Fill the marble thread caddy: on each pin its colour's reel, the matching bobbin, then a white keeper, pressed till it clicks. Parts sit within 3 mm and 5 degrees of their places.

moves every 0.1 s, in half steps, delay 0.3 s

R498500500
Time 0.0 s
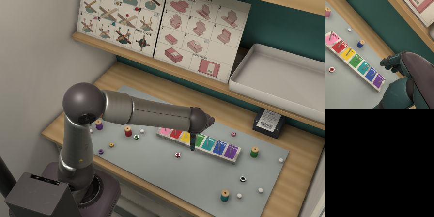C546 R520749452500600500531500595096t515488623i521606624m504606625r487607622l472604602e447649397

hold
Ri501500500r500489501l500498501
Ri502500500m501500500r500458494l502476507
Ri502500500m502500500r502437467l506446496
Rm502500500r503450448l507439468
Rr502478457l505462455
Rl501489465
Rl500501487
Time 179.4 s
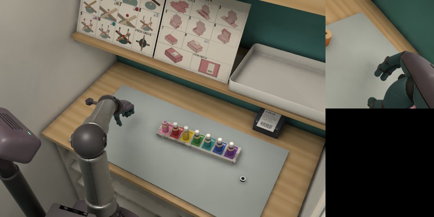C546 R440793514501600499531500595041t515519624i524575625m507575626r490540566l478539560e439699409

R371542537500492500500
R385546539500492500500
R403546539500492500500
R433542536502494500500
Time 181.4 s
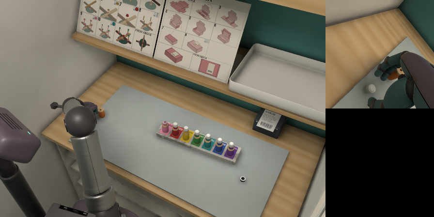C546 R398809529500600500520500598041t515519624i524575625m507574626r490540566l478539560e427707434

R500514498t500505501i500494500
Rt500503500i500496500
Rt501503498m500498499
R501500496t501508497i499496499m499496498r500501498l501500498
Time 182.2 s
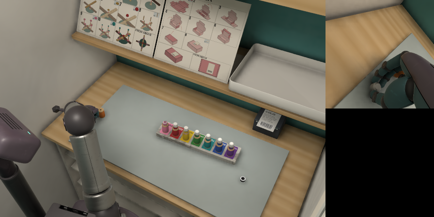C546 R398814528499600500520501598011t515533624i524559626m506558625r490540565l479539559e425709437

R598438463500510500500i498493498r500500497l500500498
R618440466500510500500m500494498r500500497l500500498
R632444470498510500500l500500498
R639450472500512500500r500501497l500501498
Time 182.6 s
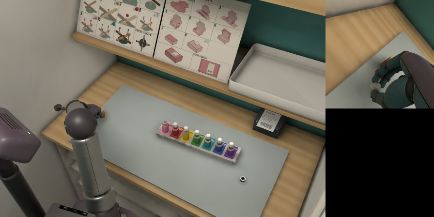C546 R405807524499600500524500597010t515533624i524559625m506558625r490540561l479540556e428705430

R643454475500512500500
R644458477500512500500
R646462479500512500500r500501499l500501498
R646466479500512498500
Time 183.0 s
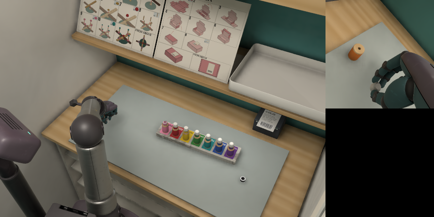C546 R426799520499600500529500596010t515533624i524559625m506558625r490541558l478540553e436701419

R648470480500512498500
R648474480500512498500r500501499
R650478480500512500500
R648482480500510500500
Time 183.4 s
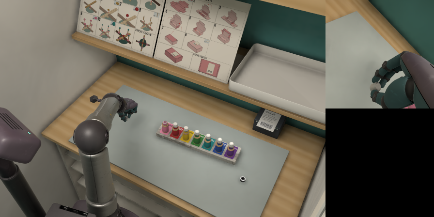C546 R449793517499600500536500593010t515533624i524559625m506558625r490542557l478541551e440699412

R637488481500510500500
R620494481500508500500
R595500483500508500500
R569504487
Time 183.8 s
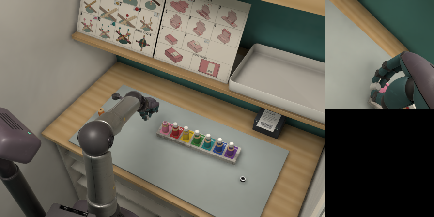C546 R473790514499600500542500591010t515533624i524559625m506558625r490542556l478542551e443699410

R542502490500504498500
R520502495
hold
hold
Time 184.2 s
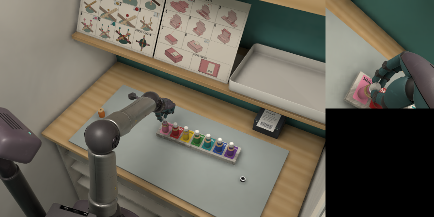C546 R488790512499600500545501589010t515533624i524559625m506558625r490542556l478542551e447700412

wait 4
R499498498
hold
hold
hold
R500506498500500498500
R500512500501500496500
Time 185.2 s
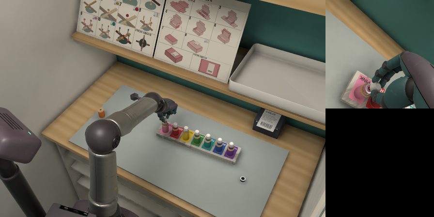C546 R490790512500600500546500589010t515533624i524559625m506558625r490542556l478542551e448700412

R500518500
R500518500
R500516498
R500514498
Rt500513496r499501500
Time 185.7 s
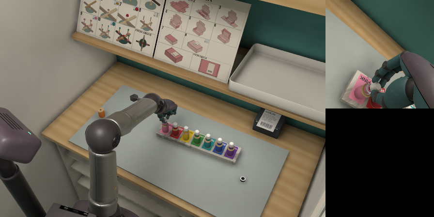C546 R490792512501600500546499589010t515533624i524559625m506558625r490542556l478542551e448700413

hold
hold
Rt500510497i499495498m500495498
R500498498t500503499i500498499m500498499
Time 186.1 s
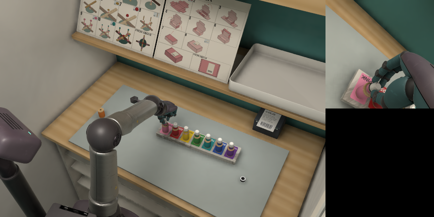C546 R490794512502600500546499589010t515533624i524559625m506558625r490543556l478542551e448700414

R500488498t500499500i500501500m500501500
R499480496t500497500i500503500m500503500
R500472492t500495500i500505500m500505500
R500474485500498502500t501494500i500508500m500509500r500498504l500499504
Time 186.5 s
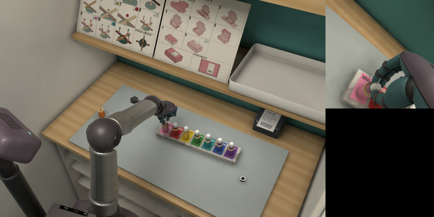C546 R490794512502600500546499589011t514533624i524559625m507558625r490543556l478542551e448700414

R498480475t501497500i500505500m500506500r500499504l500499503
R498490467r500499505l501498505
R499498471500500502500r500500502l500500503
R499506481r500500502l500500503
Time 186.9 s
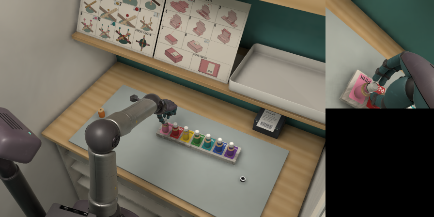C546 R490791511502600500546499589022t514528624i524564625m506564625r490543557l478541552e447700412

R500520492r500500502l500500503
R501530496l501500502
R501536496r500500502
R500542494r500500502l501500501
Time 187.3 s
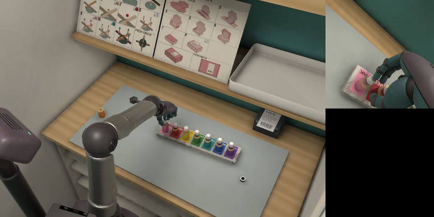C546 R490790507500600500545500589025t515527624i524567625m507567625r490542562l478540556e446699409

Ri500503502
R498530491i501504503r500499501l500499501
R498510491i501506503
R498492491r500499501
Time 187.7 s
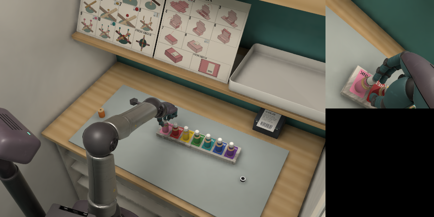C546 R490791508501600503545497589024t515527624i523564623m507567625r490542564l478540559e447699410

R498490493i501506503
Ri500505502l501500500
Ri500504501
Ri500501500
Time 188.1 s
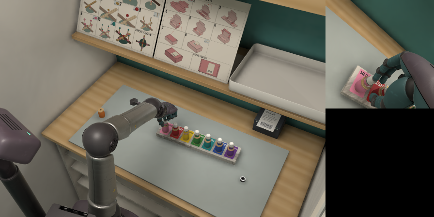C546 R490791507501600502545498589025t515527624i524566625m507567625r490541565l478539560e446699409

R500496498i500498499
Ri500497499
Ri500497499e509500496
hold
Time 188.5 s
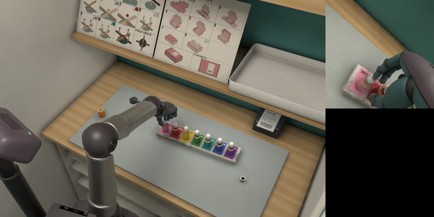C546 R489790507500600500545500589027t515527624i524570627m506567625r490540566l479539560e446699409

Re517502492
hold
Re521502491
R496492491t500488501i500512500m500512500
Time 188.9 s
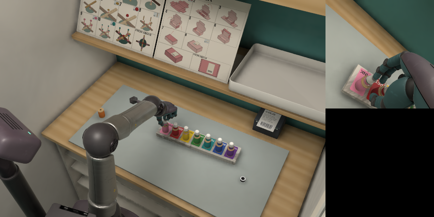C546 R489790507500600500545500589025t515527624i524567626m507567625r490540566l479539560e447699409

R490480475t500476500i500522500m500520500
R479466453t500466500i500533500m500529501
R468452432t500472498m500528499
R460444415m500519499
